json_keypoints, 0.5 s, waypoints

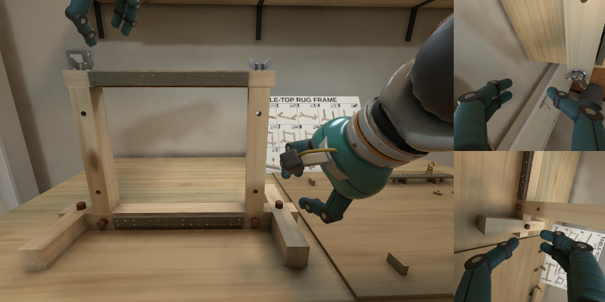R 491 -116 127, 73 15 -67, 63 24 74, 34, tips 0 -26 146, 12 25 146, -12 25 147. L 616 224 383, 66 44 -61, -75 40 -52, 56, tips 0 37 145, 12 -35 147, -12 -36 147. Base. Head 0 15. Camera 200 1 265, 96 0 -27, 0 -100 0
{"right": {"points": [403.6, -133.4, 207.0, 474.4, -122.1, 107.1, 508.0, -109.2, 146.8], "thumb": [0.0, -25.7, 145.5], "index": [11.5, 25.1, 146.4], "middle": [-11.5, 25.0, 146.8]}, "left": {"points": [536.5, 170.7, 455.8, 587.0, 238.9, 362.9, 644.0, 208.4, 402.5], "thumb": [0.0, 37.2, 145.0], "index": [11.5, -35.5, 146.7], "middle": [-11.5, -36.1, 146.9]}, "base": [0.0, 0.0, 0.000], "head": [0.000, 0.269]}

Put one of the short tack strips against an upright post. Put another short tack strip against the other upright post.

{"right": {"points": [404.0, -134.5, 206.8, 474.7, -123.1, 106.8, 508.4, -110.2, 146.6], "thumb": [0.0, -26.2, 144.8], "index": [11.5, 25.2, 146.4], "middle": [-11.5, 25.1, 146.1]}, "left": {"points": [536.6, 169.2, 455.9, 586.8, 237.7, 362.9, 644.4, 206.9, 402.7], "thumb": [0.0, 37.7, 145.0], "index": [11.5, -35.8, 146.7], "middle": [-11.5, -36.6, 146.9]}, "base": [48.5, -69.9, -0.149], "head": [-0.002, 0.269]}
